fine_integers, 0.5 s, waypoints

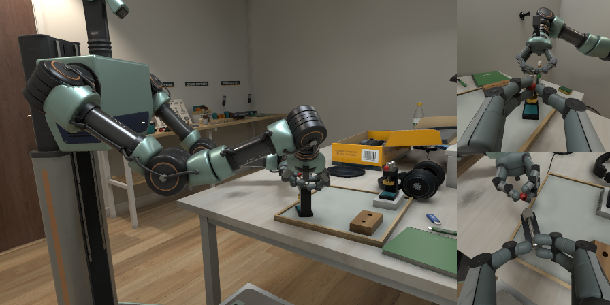R 637 -53 852, 3 66 -75, 100 -5 0, 3, tips 0 -11 129, 12 8 130, -12 10 131. L 621 49 854, 15 -99 5, -99 -15 0, 4, tips 0 11 145, 12 -9 147, -12 -10 146. Base. Camera 587 -872 1108, -18 96 -19, 98 18 -6
63679,-5295,85195,-18542,-17553,-6964,283,0,-1113,12924,1151,771,12981,-1151,990,13068,62124,4903,85447,12826,-10998,13379,406,0,1138,14544,1152,-937,14702,-1152,-1019,14641,0,0,0

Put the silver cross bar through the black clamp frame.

63589,-4597,85288,-18538,-17560,-6974,0,0,-866,12701,1152,629,12902,-1151,399,12671,62208,3894,85450,12832,-10999,13394,55,0,920,14469,1151,-704,14627,-1151,-868,14692,5,4,2
